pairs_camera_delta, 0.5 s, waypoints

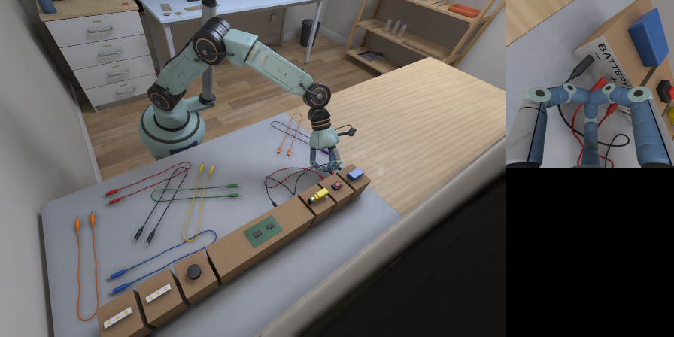R 261 7 784, 26 91 31, -58 41 -71, 0, tips 0 -8 133, 6 3 130, -7 6 134. Base. Camera 636, 6 -63 -78

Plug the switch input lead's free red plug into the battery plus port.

position x=+6 y=+8 z=-6 rotation rx=-5.9 ry=+2.9 rz=-2.8 grip=+10 thumb thumb_x=+0 thumb_y=+18 thumb_z=-15 index index_x=-16 index_y=-9 index_z=-16 middle middle_x=+23 middle_y=-15 middle_z=-24 | base forward=+0 left=+0 turn_left=+0.0
